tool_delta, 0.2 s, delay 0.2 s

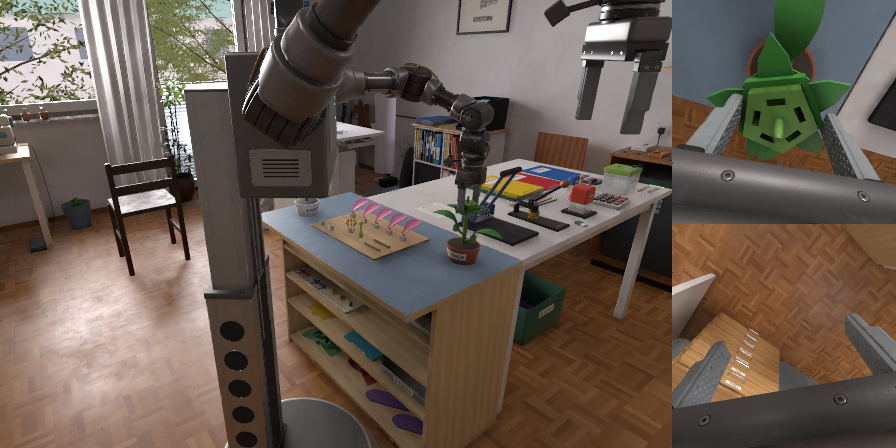R 368 91 593, 0 100 0, 5 0 100, 110. L 430 478 1331, 0 100 0, 75 0 66, 75. Base. Camera 681, -1 38 93, 100 2 0

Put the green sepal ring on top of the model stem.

R500500500 L500500502500500499515 B500500500
